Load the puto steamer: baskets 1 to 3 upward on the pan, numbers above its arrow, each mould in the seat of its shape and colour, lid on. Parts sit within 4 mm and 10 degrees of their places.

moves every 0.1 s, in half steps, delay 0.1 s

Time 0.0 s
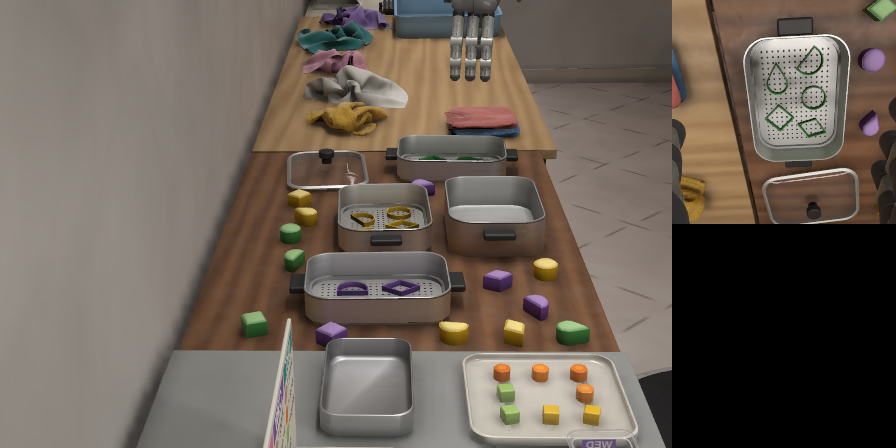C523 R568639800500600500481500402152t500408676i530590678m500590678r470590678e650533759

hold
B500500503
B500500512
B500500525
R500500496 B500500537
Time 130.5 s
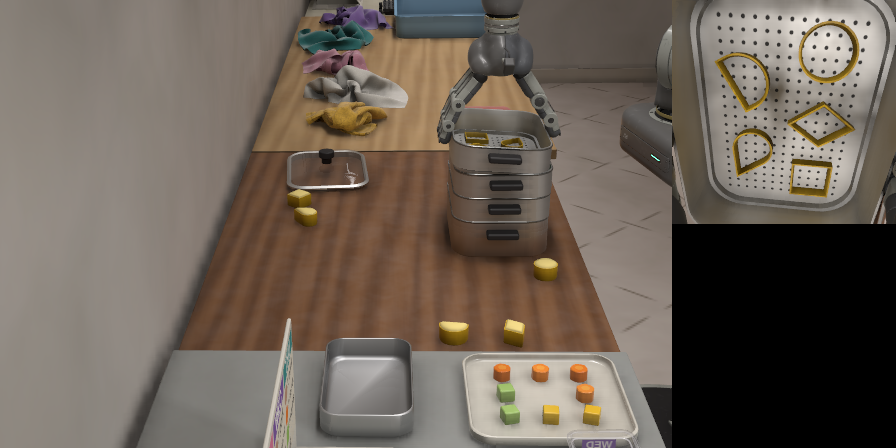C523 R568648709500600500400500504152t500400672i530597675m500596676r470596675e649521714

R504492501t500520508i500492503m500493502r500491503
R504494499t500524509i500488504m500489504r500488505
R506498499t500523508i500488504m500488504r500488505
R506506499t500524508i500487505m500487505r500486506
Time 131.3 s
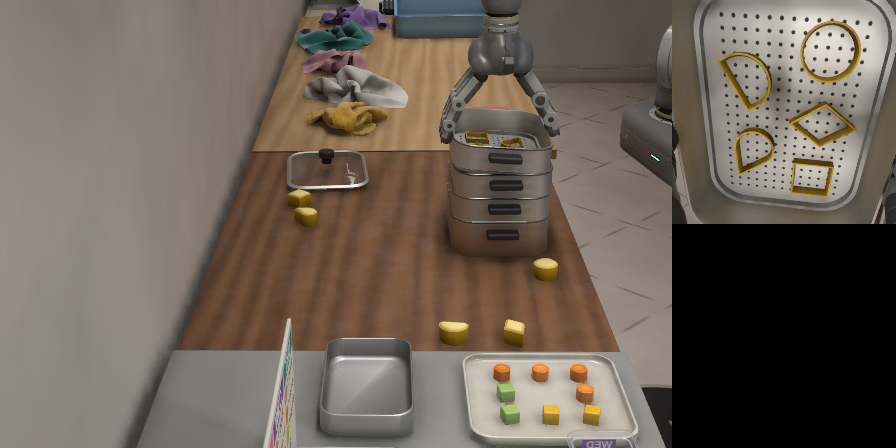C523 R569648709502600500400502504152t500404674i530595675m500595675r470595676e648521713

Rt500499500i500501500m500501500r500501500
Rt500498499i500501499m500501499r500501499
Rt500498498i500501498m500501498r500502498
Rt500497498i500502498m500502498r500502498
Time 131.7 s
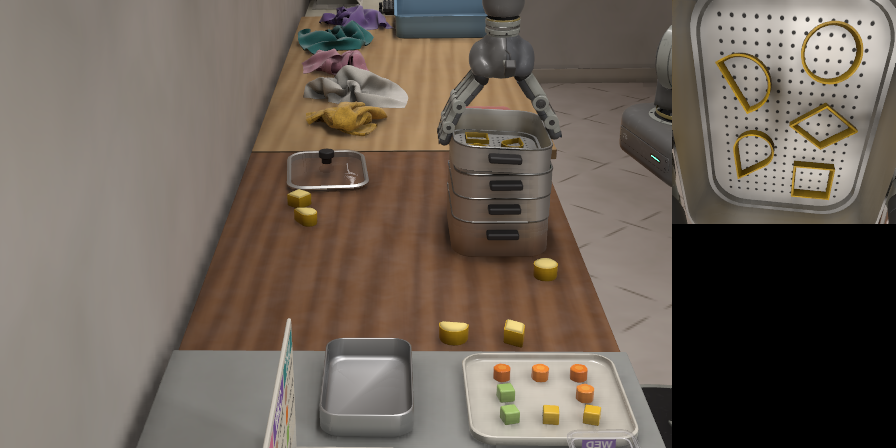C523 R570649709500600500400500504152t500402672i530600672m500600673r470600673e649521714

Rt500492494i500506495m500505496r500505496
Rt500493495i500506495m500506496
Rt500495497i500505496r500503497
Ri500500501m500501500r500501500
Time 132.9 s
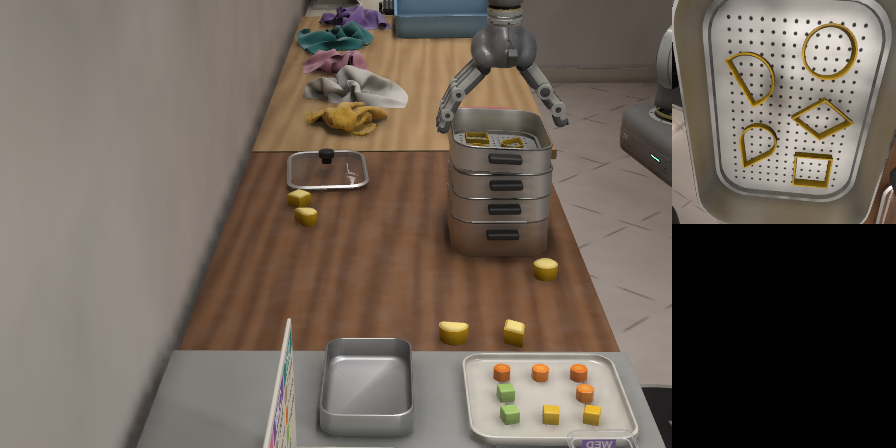C523 R570641709500600500400500504152t500394668i530604670m500604670r470603670e654521718

R500474500
R500488498
hold
hold
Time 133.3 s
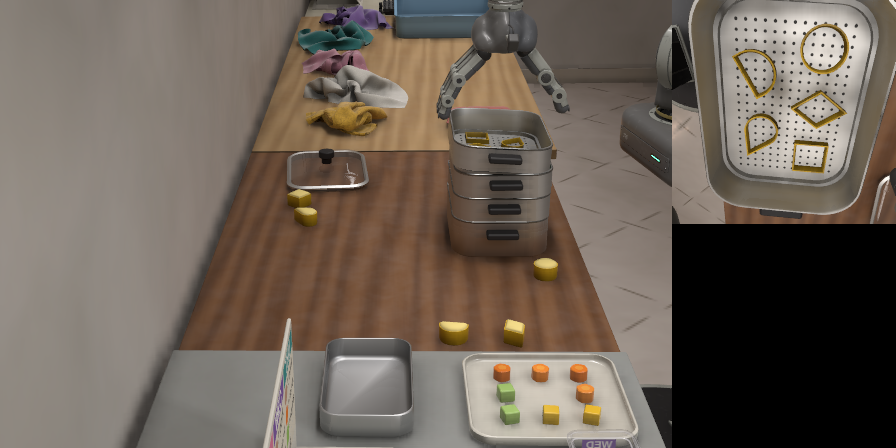C523 R570638709500600500400500504152t500394668i530604670m500604670r470603670e656521720

hold
R496516501
R493532502t500502501i500498502m500497502r500498501
R494538501t500504502i500499500m500497501
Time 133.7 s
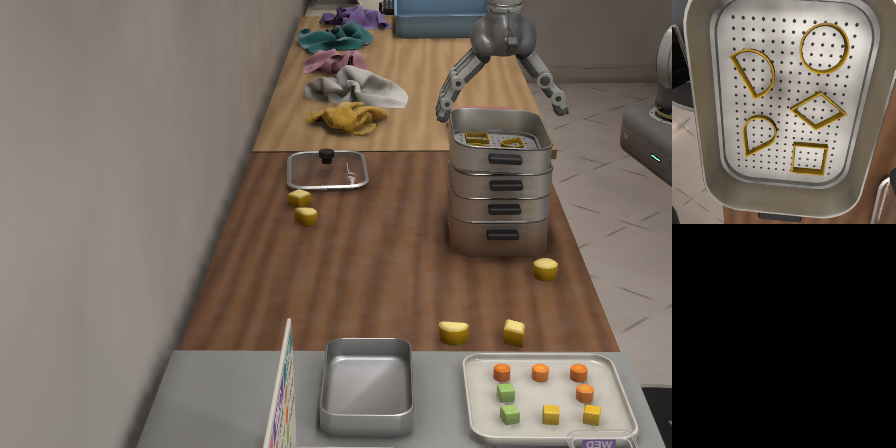C523 R569641709501600500400501504152t500394668i530603670m500604670r470603670e653521717

R498534500t500504503i500497502m500496502r500497502
R502526500t500503502i500498501m500498501r500499501
R502518500t500509505i500495503m500496503r500496502
R500510500t500506504i500495504m500495504r500494504
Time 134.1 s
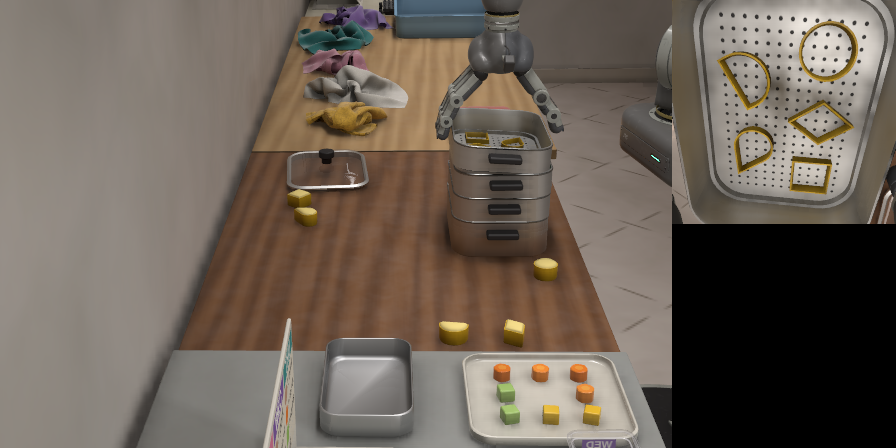C523 R569647709501600500400501504152t500399671i530600672m500600672r470600672e649521714

R500506500t500503502i500490506m500491506r500490506
R500502500t500497499i500496503m500495503r500497503
Rt500505502i500499500m500498501r500500499
R502492500t500516507i500497501m500496501r500497501
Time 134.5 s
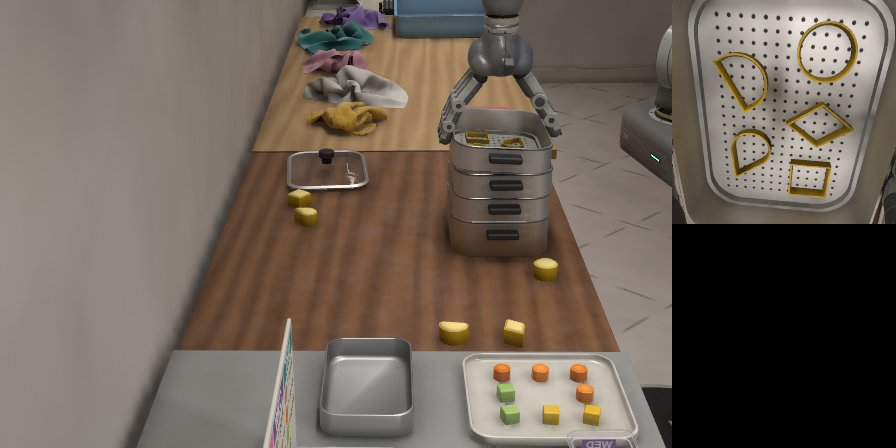C523 R569648709500600500400500504152t500400672i530596675m500595676r470596675e649521714

R502484500t500525510i500491503m500491503r500491503
R502480500t500526509i500488504m500487504r500489504
R504480501i500488505m500487505r500488505
R504490501t500522508i500486506m500485506r500486506
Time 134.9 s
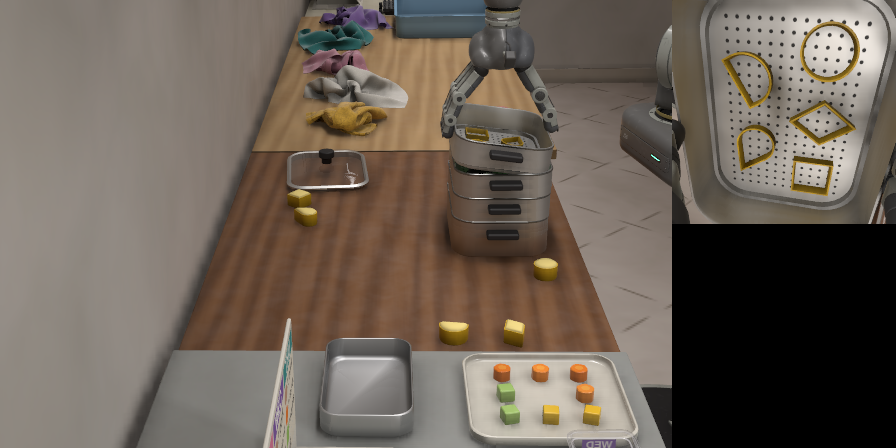C523 R569643709501600500400501504148t500418679i530590677m500589677r470589677e652521716

Rt500512504i500490505m500490505r500491504
Rt500504501i500494503m500494503r500495502
Rt500500499i500497501m500497501r500498501
R506502499500500498500t500495498i500499500m500498500r500500501
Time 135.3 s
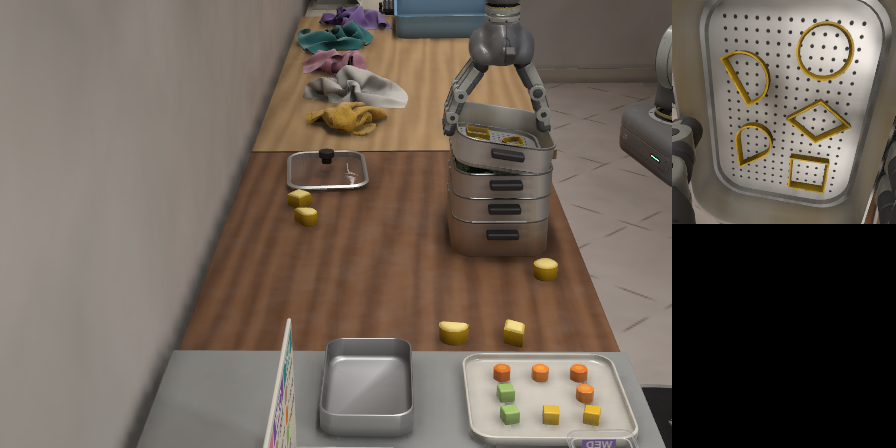C523 R569643709500600500400500504146t500420680i530589678m500589679r470589678e652521717

R504502499499500494500t500493498m500499500r500501500
R500500500501500488500t500493498i500499501m500499501
R498502500501500486500t500494498i500499501
R496504499499500487500t500493497i500499500m500500501r500499500
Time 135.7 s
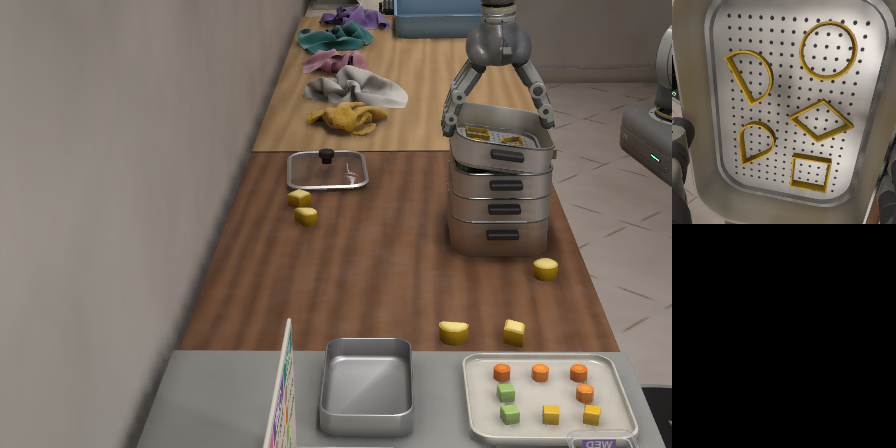C523 R569643709507600500400507504152t500413678i530592678m500591678r470591678e647521713

R496506499498500489500i500499500
R496506499500500492500m500499500
R498506500499500494500i500498501m500498500
R498504500499500496500t500495497i500503499m500503498r500504498
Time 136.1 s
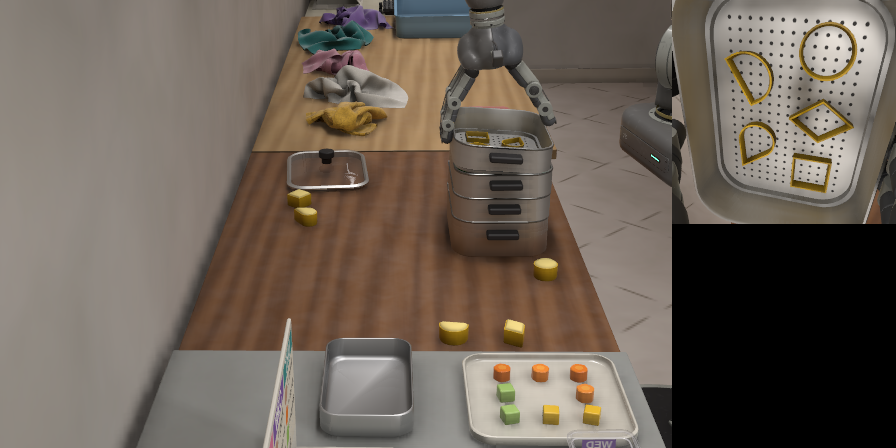C523 R568645709513599500401513504152t500408676i530592677m500592678r470591678e642522707

Rt500487492i500511493m500513491r500511493
Rt500485491i500515490m500515490r500515490
Rt500489493i500511493m500510493r500511493
hold
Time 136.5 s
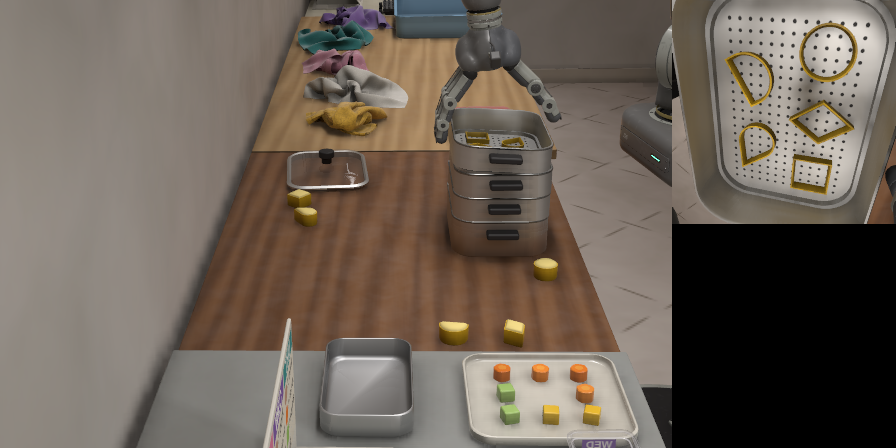C523 R568645709514599499401514504152t500394668i530605669m500605669r470605669e641522707

Ri500501499r500501499
hold
hold
hold
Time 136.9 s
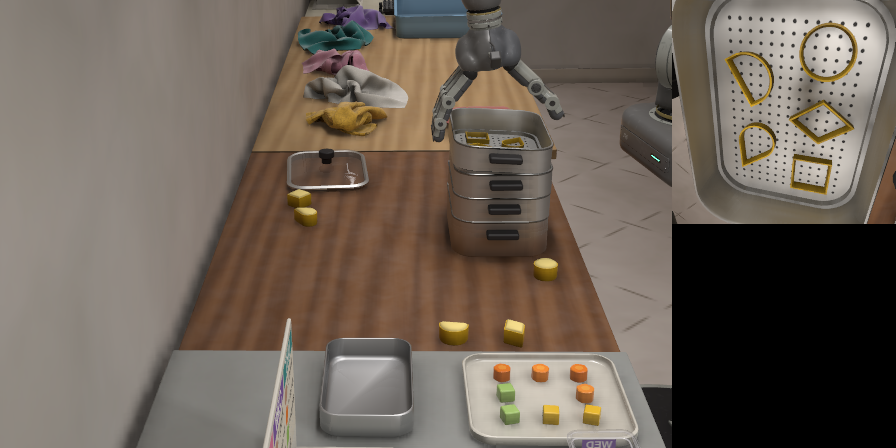C523 R568645709514599500401514504152t500392666i530605669m500605668r470605668e641522707

hold
hold
hold
hold
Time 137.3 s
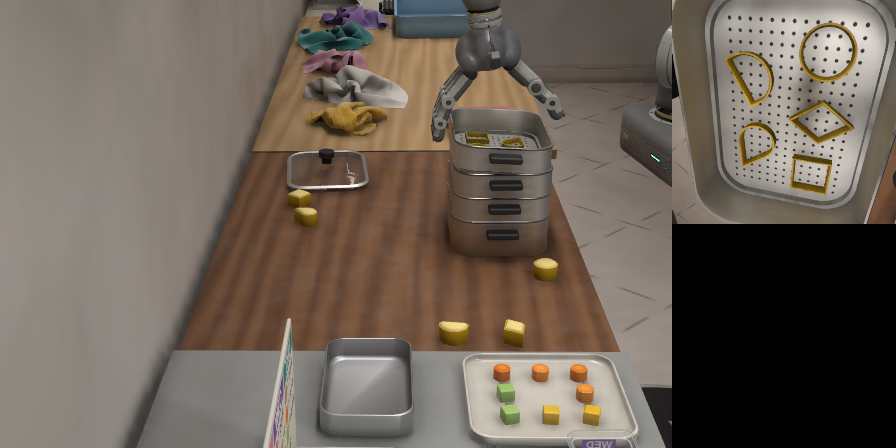C523 R568645709514599500401514504152t500392666i530605668m500605668r470605668e641522707

hold
hold
hold
R506504501502500511500t500502501
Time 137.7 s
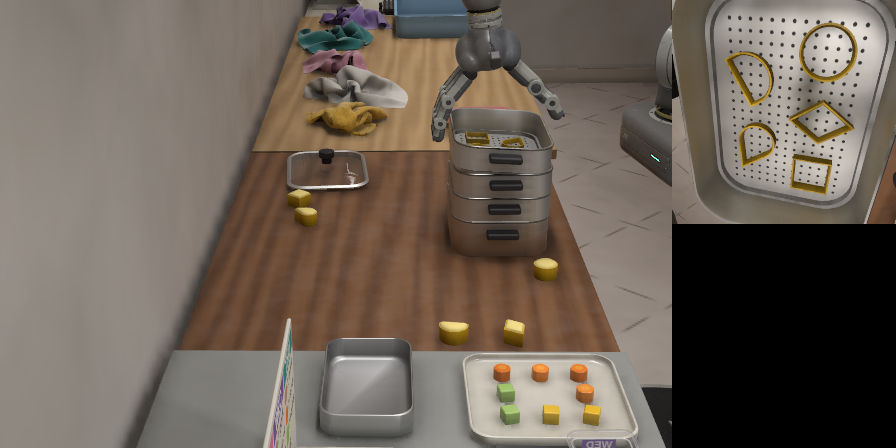C523 R568645709514599500401514504152t500392666i530605668m500605668r470605668e641522707

R510508502501500521500t500505503i500498501m500499501r500499501
R512510503501500523500t500502501i500500501m500501500r500501500
R508514502501500521500t500505503i500498501m500498501r500498501
R502516499501500513500t500499500i500501500m500499501r500499501
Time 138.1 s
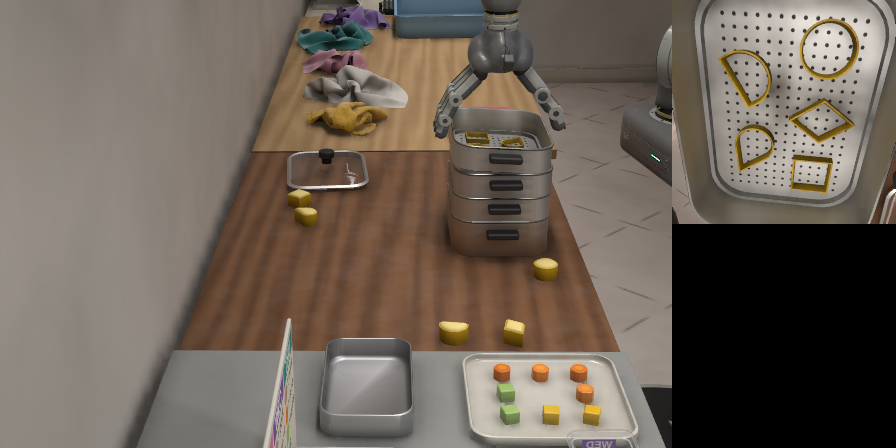C523 R569647710498600500400498504152t500396668i530605669m500605669r470605669e651521716

R502512499501500506500t500506504i500496502m500495503r500495503
R500508498501500504500t500500501i500497502m500498502r500498502
Rt500505503i500496502m500497502r500497502
Rt500499499i500499501m500499501r500499501
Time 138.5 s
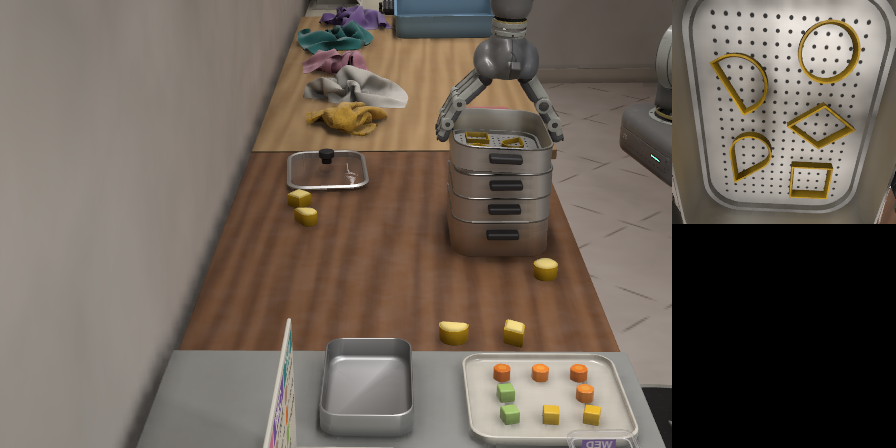C523 R569649709494600501400494504152t500398670i530601671m500602671r470602671e652521717

Rt500501500i500498502m500497502r500497502
Rt500503501i500501499m500499500r500499500
R500502502t500500501i500498501m500498501r500498501
Rt500501501m500498501r500498501
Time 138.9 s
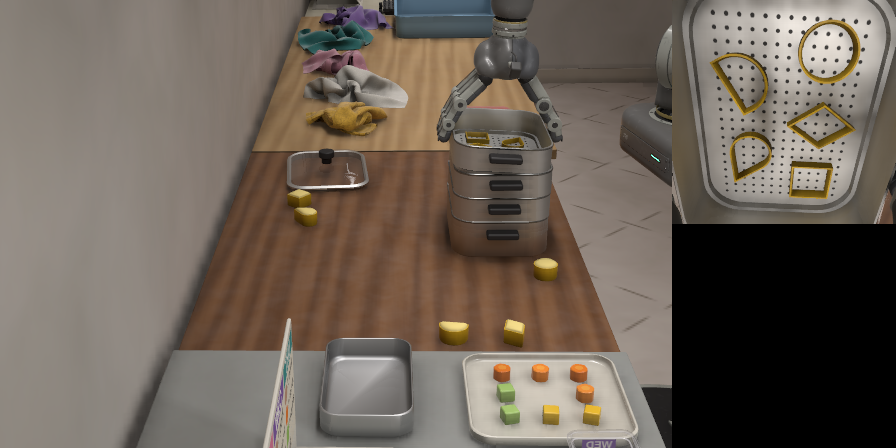C523 R569649710495600501400495504152t500399671i530600672m500600672r470599672e652521716

Rt500507503i500495502m500495502r500495502
Rt500501500i500499501m500500501r500500501
Ri500499502m500503499r500503499
Rt500505503i500500501m500499501r500499501
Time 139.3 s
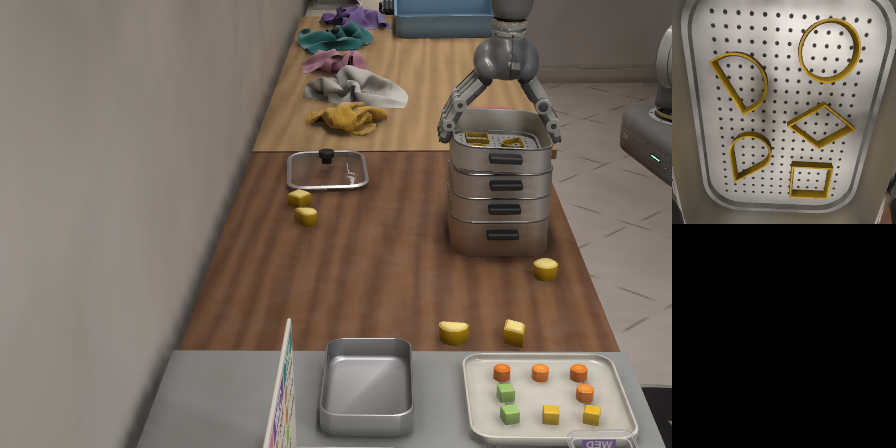C523 R569650710495600501400494504152t500400671i530599673m500600673r470600673e652521716

Rt500515507i500494502m500493503r500493503
Rt500523509i500489503m500488504r500488504
Ri500490504m500489504r500489504
Rt500522508i500489505m500489505r500489505
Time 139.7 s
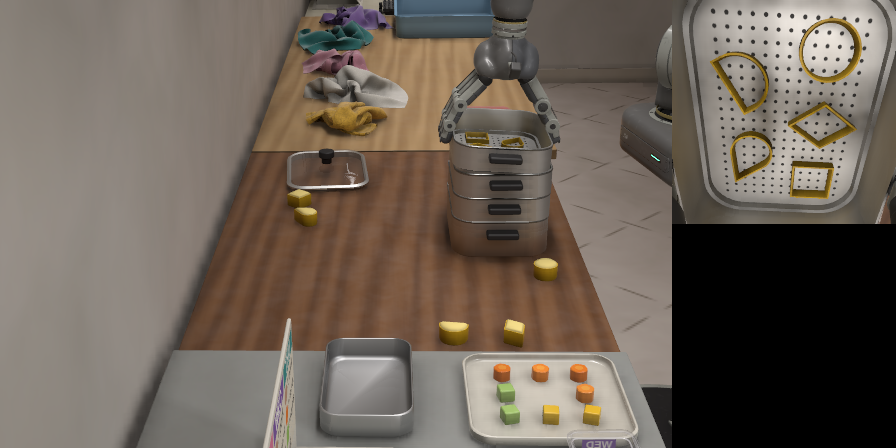C523 R569649710495600501400495504152t500404673i530597673m500597673r470597674e652521716

Rm500489505r500489505
hold
hold
R500494500500500498500
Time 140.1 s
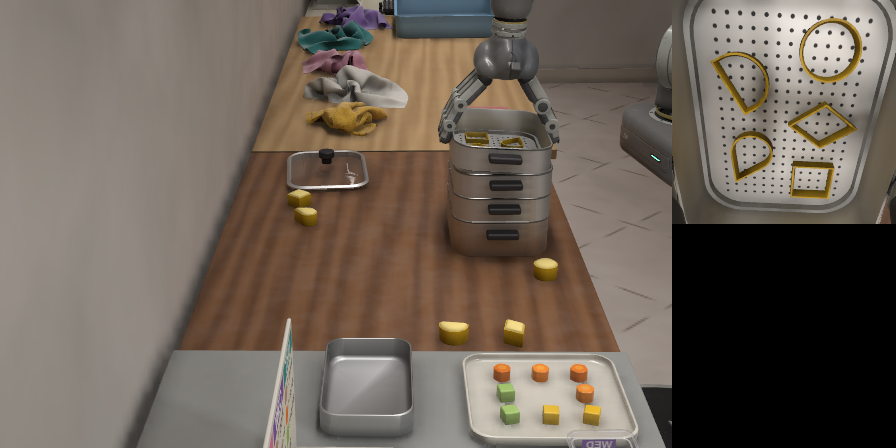C523 R569649710495600501400495504152t500405673i530598673m500597674r470597674e652521716

R500488500
R500484500499500496500
R502486499499500494500
R502490499499500494500
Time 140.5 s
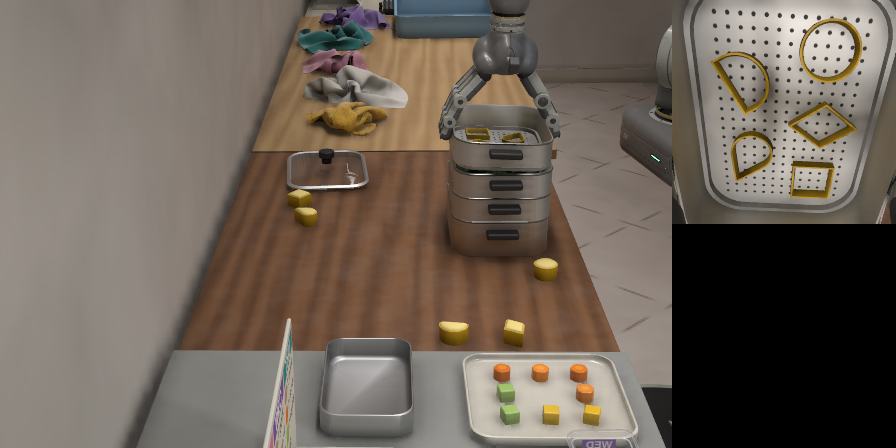C523 R570647709499600501400499504152t500405674i530598673m500597674r470597674e652521716

R502494500499500494500
hold
R500500500
hold
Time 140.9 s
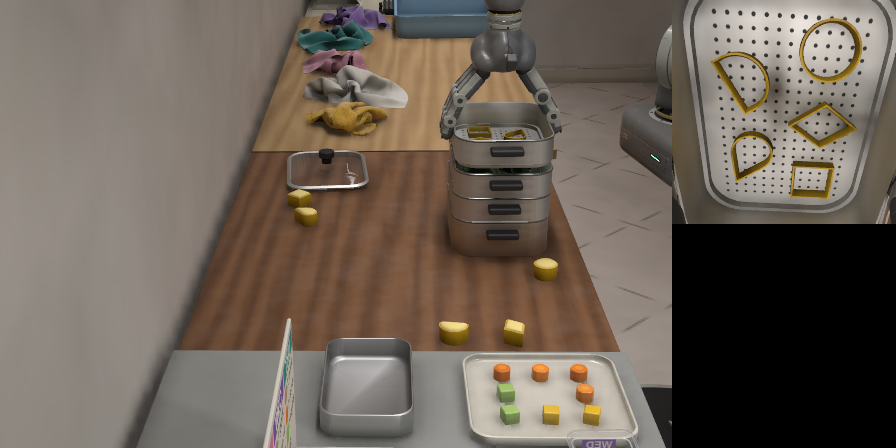C523 R570646710501600501400501504152t500405674i530598673m500597674r470597674e651521715

hold
R500506500
R502512500t500520507i500488505m500488505r500487505
R502512500
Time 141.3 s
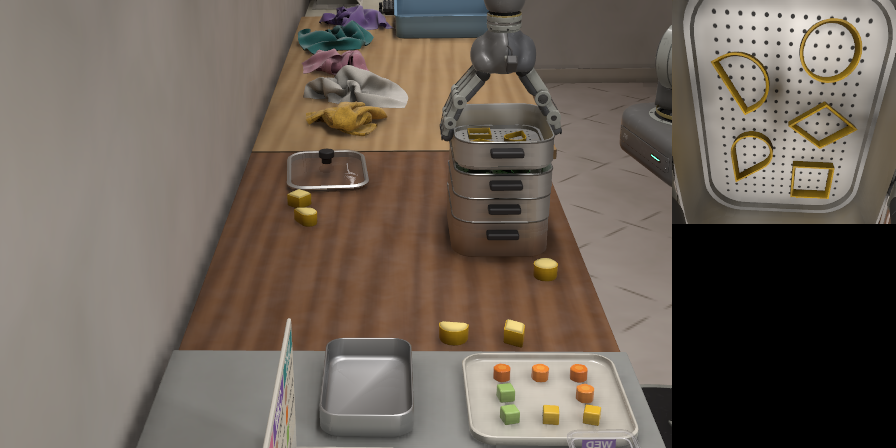C523 R570648709501600501400501504152t500405673i530598673m500597674r470597674e650521715

R500512500501500502500
R500510500
R500510500500500500500t500515506i500492504m500491504r500491504
R500506500t500505502i500497501m500497501r500497501
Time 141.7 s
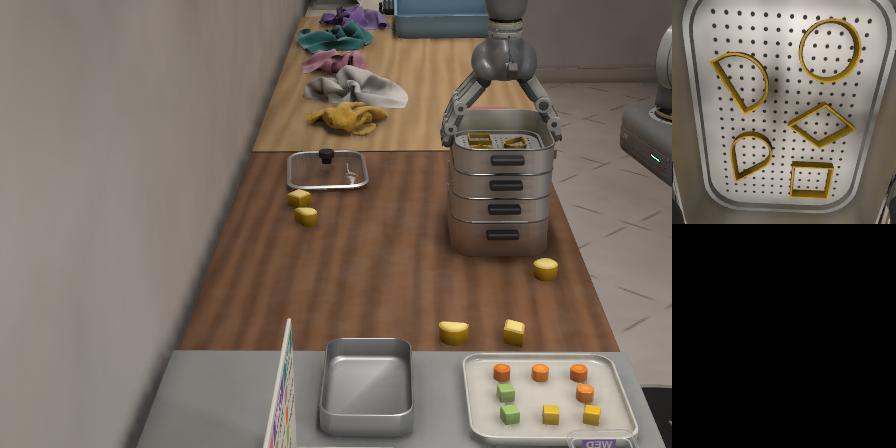C523 R570650710500600501400500504152t500404673i530597674m500597674r470597674e648521713

Rt500499500i500501500m500501500r500501500
Rt500498499i500502499m500502499r500502499
Rt500497498i500503498m500503498r500503498
Rt500497498i500503497m500503497r500503497
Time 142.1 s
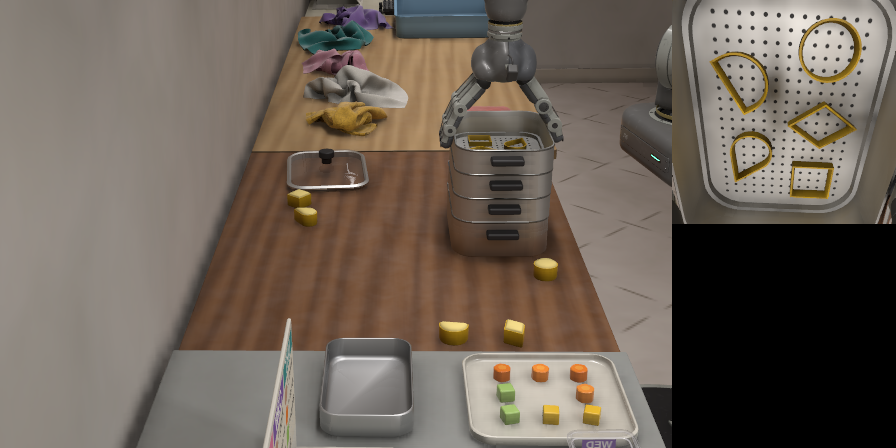C523 R570650709500600501400500504152t500401672i530600672m500600672r470599672e648521713

hold
Rt500496498i500503498m500503498r500503498
Rt500495497i500503498m500503498r500503498
Rt500495497m500503499r500503499
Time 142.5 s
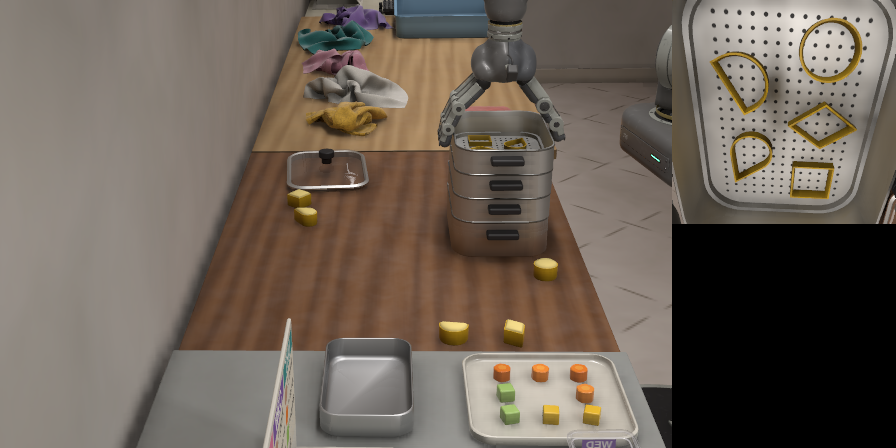C523 R570650709500600501400500504152t500396669i530604669m500603669r470603669e648521713

R500498500t500496497i500502499m500502499r500503499
R500488500t500497498
R500474500
R500458500m500501500
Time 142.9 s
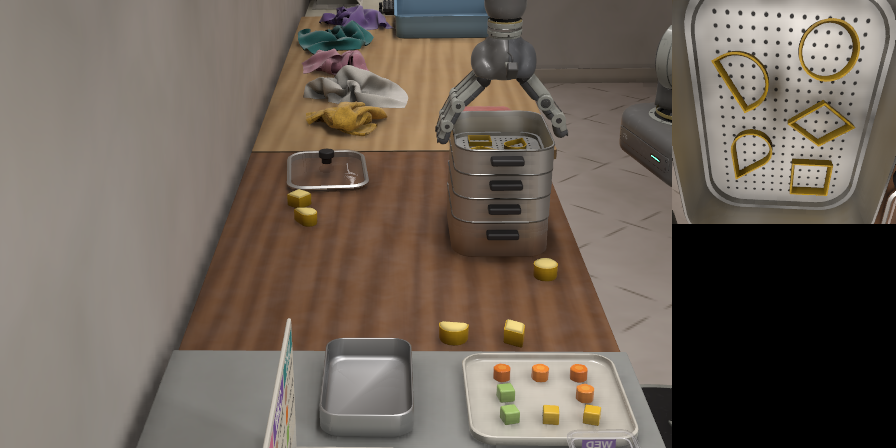C523 R570646709500600501400500504152t500393667i530605668m500605669r470606669e650521715

R500448500e530502536
R500454500
R500468500
R500484500
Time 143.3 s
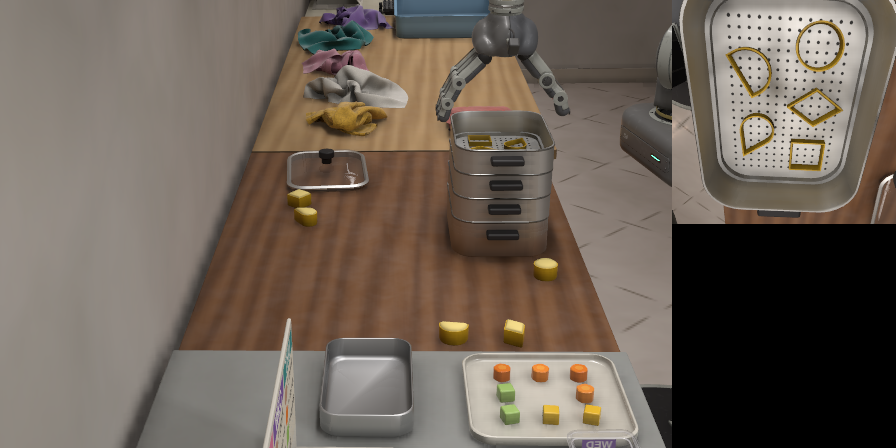C523 R570638710500600501400500504152t500393667i530605668m500606669r470606669e656522721

hold
hold
hold
hold
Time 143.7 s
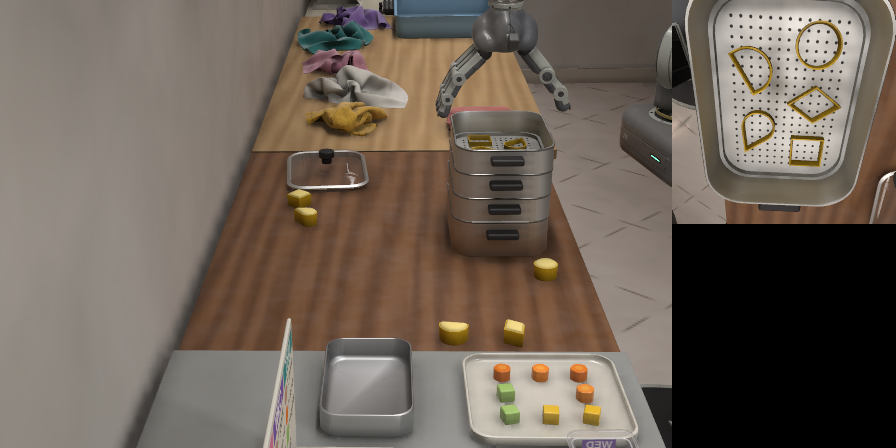C523 R570637709500600501400500504152t500393667i530605668m500606669r470606669e656522721

Rt500501501i500503499m500497501r500503498
Rt500506505i500506497m500493505r500509495
Rt500511507i500510495m500488507r500514492
Rt500513508i500513492m500488508r500515490
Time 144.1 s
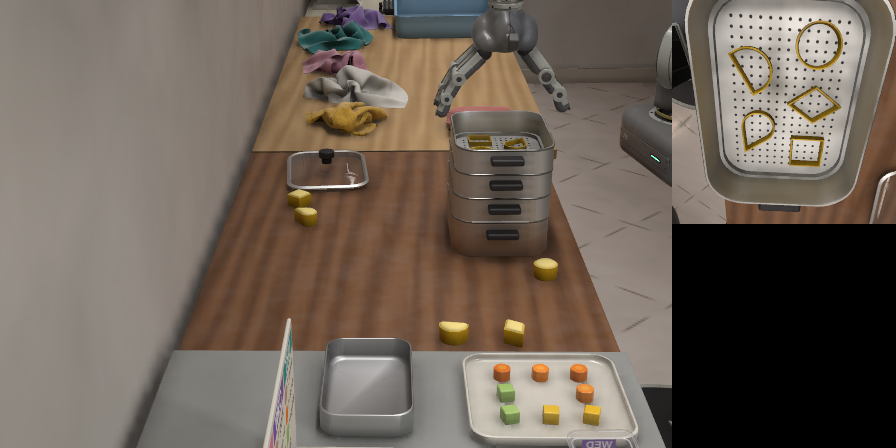C523 R570637709500600501400500504152t500397670i530611666m500600673r470614664e656522721

Rm500491505r500510493
hold
Ri500504497
Ri500504497
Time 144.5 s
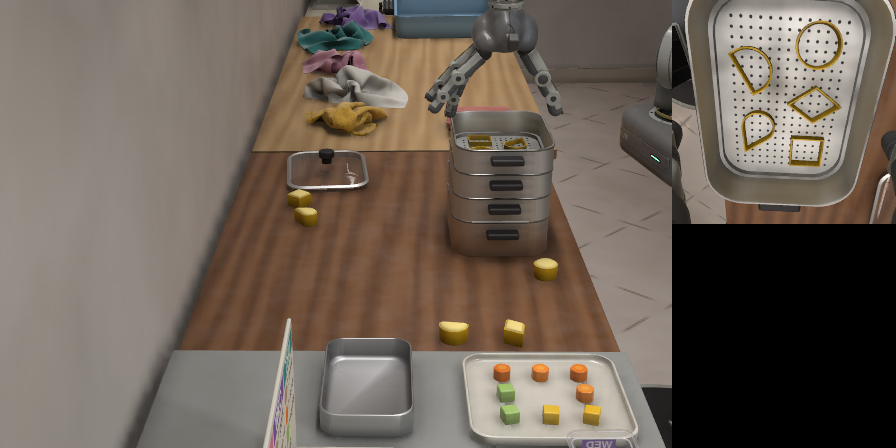C523 R570637709500600501400500504152t500406676i530621659m500591678r470624657e656522721

R500498500t500505500m500495500
R500494500t500512500m500487500
R499488496t500512500m500488500
R495482485t500510500m500489500
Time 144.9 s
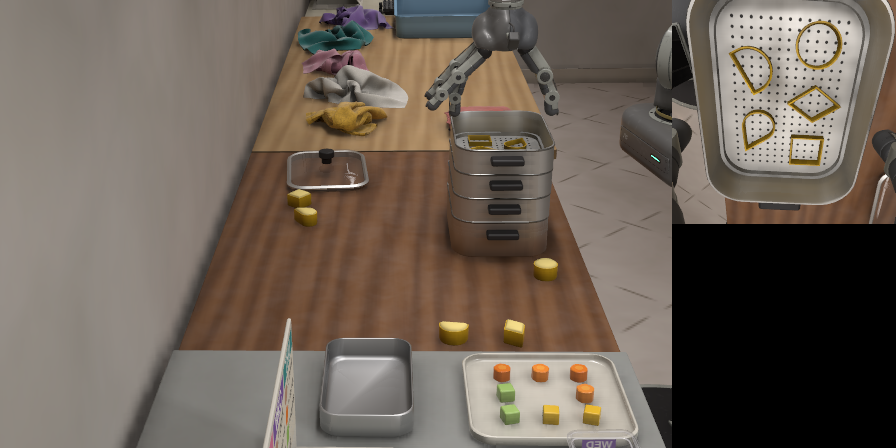C523 R570635709500600501400500504136t500419676i530625657m500578678r470624657e657522722

R492480473t500508500m500488500
R487488458502502500500t500507500m500488500
R482498444t500506499m500488500
R482508438502502500500t500507499m500488500
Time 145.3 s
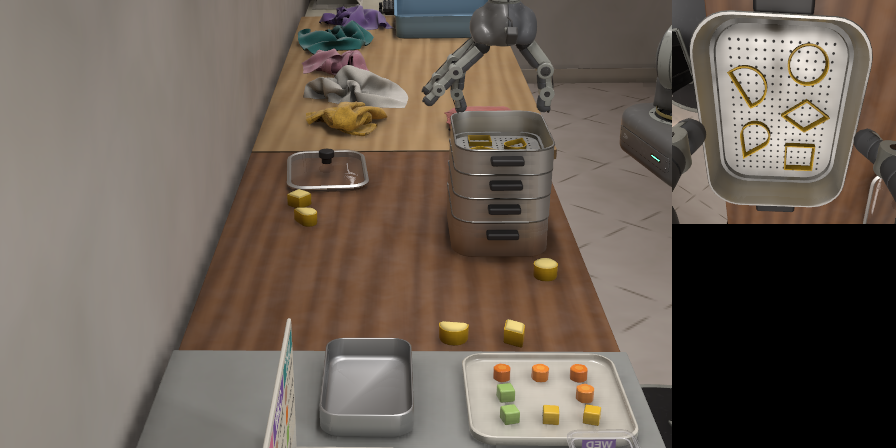C523 R567633700500600502400500505116t500426676i530625657m500565678r470624657e654521719

R482512438502504500500t500507499m500488500
R482516438t500508500m500488500
R482520438500502502500t500509500m500488500
R482520438500502502500t500510500m500488500
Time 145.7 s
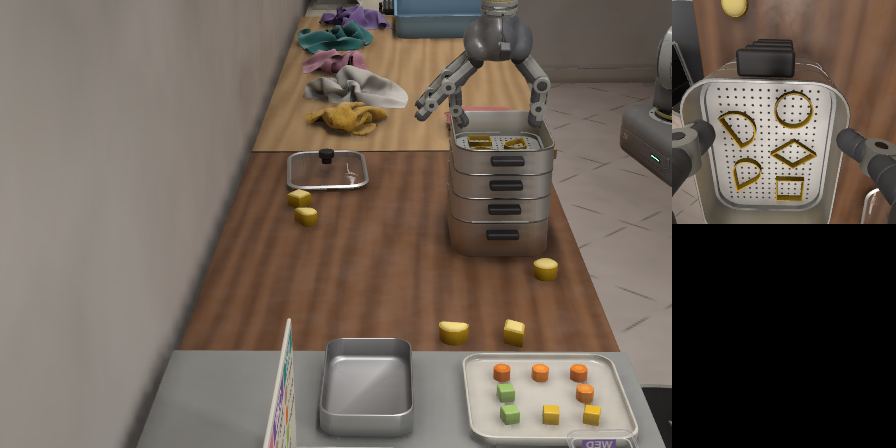C523 R563637684500600504400500507089t500436676i530625657m500548678r470624657e647521709

R483522440501502502500t500510500m500488500
R481524440501502502500t500510500m500495500
R481524440500504502500t500510500m500495500
R483524440t500509500m500496500
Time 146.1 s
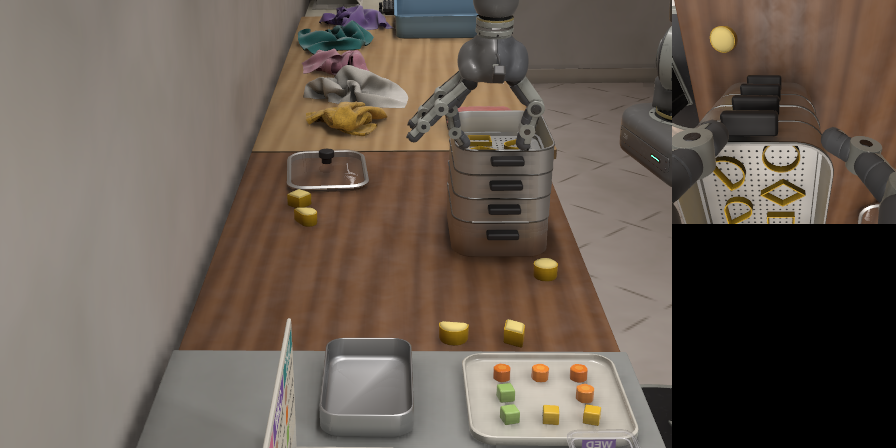C523 R559643671499600505400499510069t500447676i530625657m500540678r470624657e640523699

R483526442500502500500t500511500
R483526442502502500500t500512500
R483528440501502502500t500502500m500495499
R483528442t500508498i500495504m500485496r500495504
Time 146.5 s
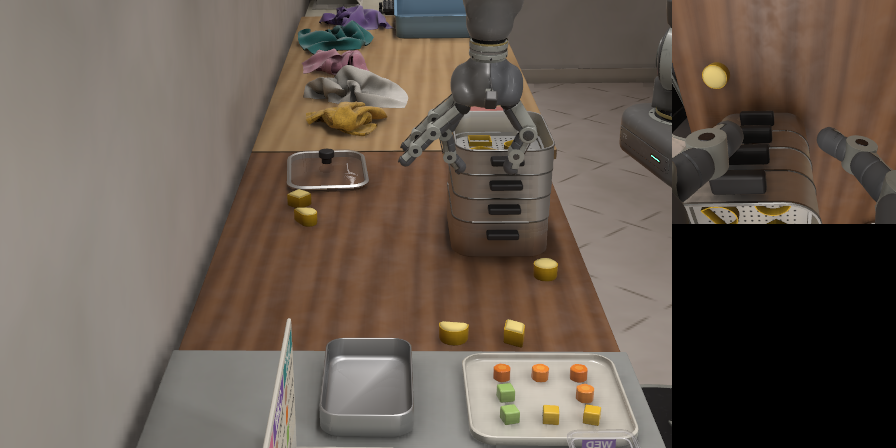C523 R555648659499600507401498511057t500456676i530625657m500536678r470624657e633527687

R483528442500502502500t500502500i500500501m500498500r500501500
R483528442t500510499i500497503m500493499r500497503e480524448
R482530444502502500500t500502501i500502498m500508502r500502498
R483530442501504502500m500507501
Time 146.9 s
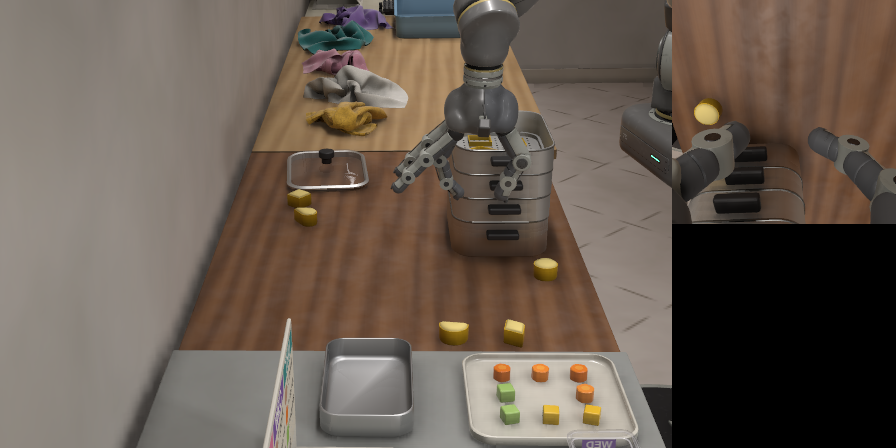C523 R551656645499600508401498513046t500462676i530623659m500532677r470623658e628532675

R483530442
R484530445500502502500t500499500
R484532445
R482534444502502500500i500501500
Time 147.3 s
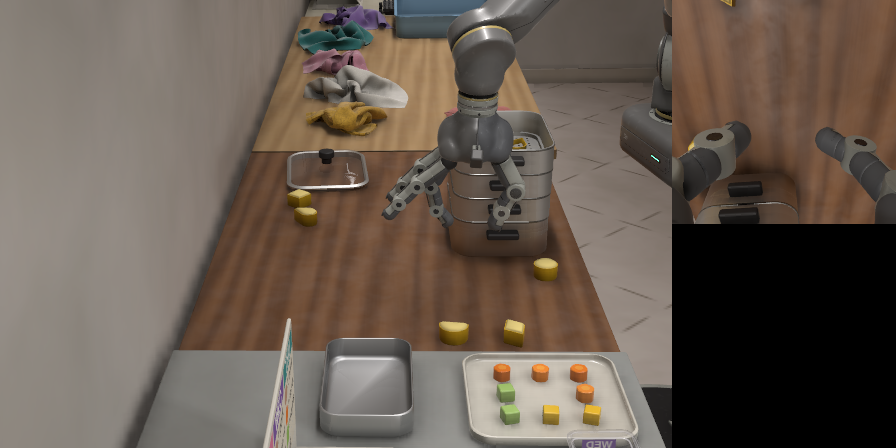C523 R548662633498600509401497515052t500461676i530624657m500536678r470624657e623539665

R482534446
R484534445500502502500
R484534447500502502500
R484536447500502502500
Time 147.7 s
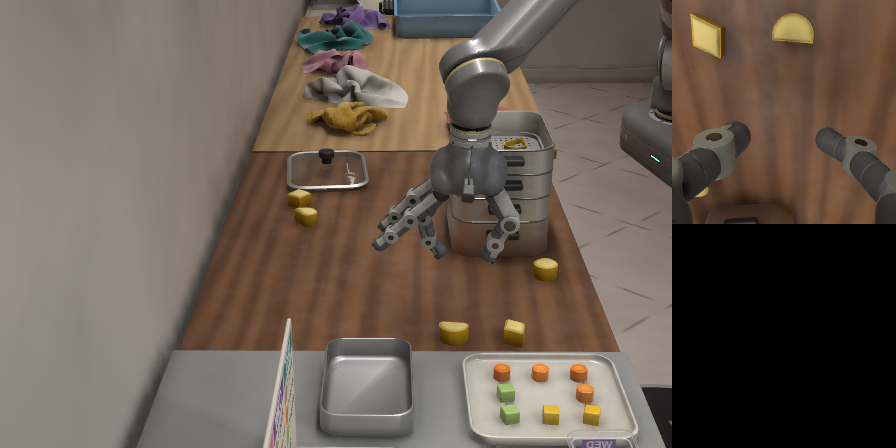C523 R544670621498599510401496516052t500461676i530625657m500536678r470624657e617548656

R485538449500502502500
R488536454500502500500
R488532462500502500500
R490528471
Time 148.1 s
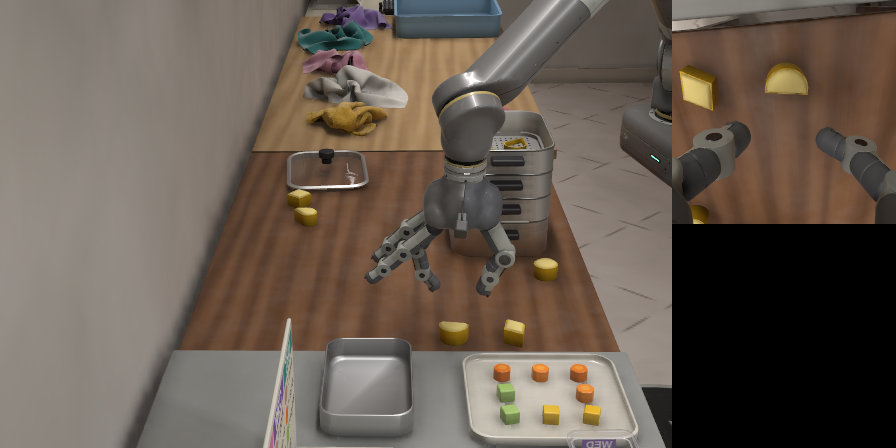C523 R541678611499599511402496518052t500461676i530625657m500536678r470624657e613557648

R493524480500500502500
R496516489
R499510496
R500504498
